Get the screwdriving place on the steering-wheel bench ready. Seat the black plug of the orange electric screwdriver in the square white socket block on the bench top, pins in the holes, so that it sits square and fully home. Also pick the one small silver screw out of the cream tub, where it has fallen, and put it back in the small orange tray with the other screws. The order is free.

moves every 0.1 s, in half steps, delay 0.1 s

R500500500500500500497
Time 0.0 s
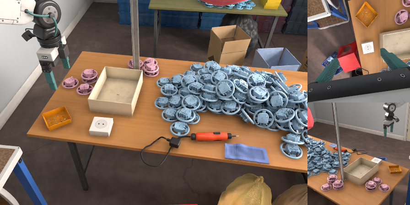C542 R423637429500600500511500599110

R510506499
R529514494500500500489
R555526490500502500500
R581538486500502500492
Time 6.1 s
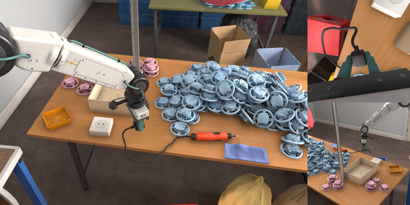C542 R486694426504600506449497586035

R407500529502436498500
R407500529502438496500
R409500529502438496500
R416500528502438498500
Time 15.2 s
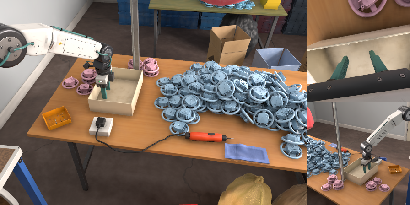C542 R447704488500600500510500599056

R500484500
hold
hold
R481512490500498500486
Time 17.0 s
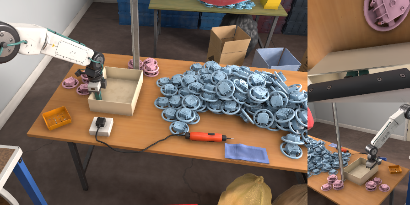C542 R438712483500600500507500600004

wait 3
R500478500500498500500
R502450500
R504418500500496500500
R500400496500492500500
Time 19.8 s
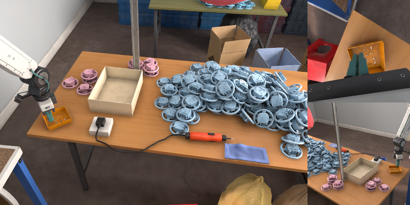C542 R393705442500600500447500585004

R500522498
R500510500
hold
hold
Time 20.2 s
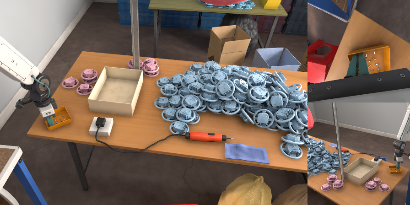C542 R393710441500600500447500585004

hold
R500500500500500500510
R500500500500500500508
hold
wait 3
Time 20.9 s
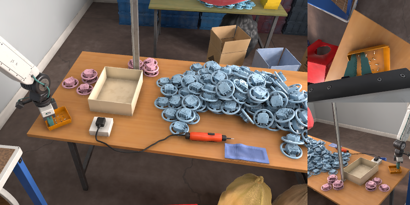C542 R393710441500600500447500585012

R500488500
R500466500
R500440500500500500523
R500416500
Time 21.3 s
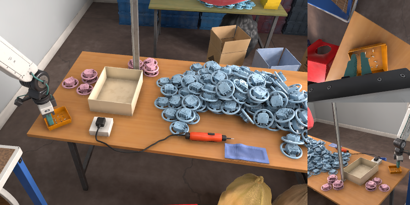C542 R393705441500600500447500585012

R500402500500500500540
R500400500500500500540
R500416500500500500540
R500440500498500500540
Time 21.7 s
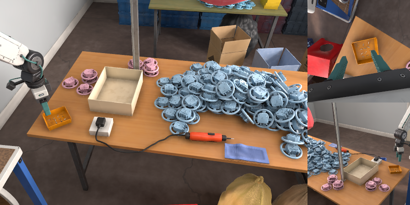C542 R393684441500600501447499585078

R500466500498500500518
R500486500
hold
hold
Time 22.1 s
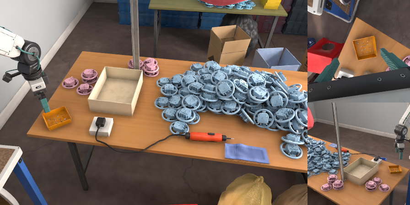C542 R393677441500600500447500585110

hold
hold
hold
hold
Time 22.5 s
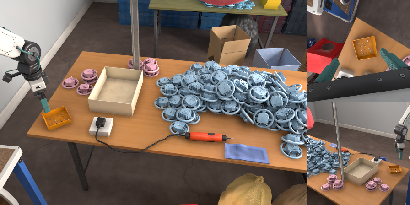C542 R393678441500600500447500585110

hold
hold
hold
hold
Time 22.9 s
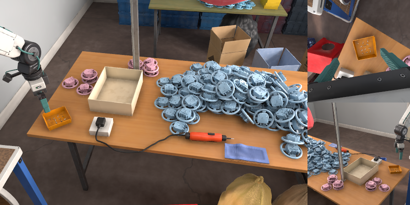C542 R393678441500600500447500585110

done
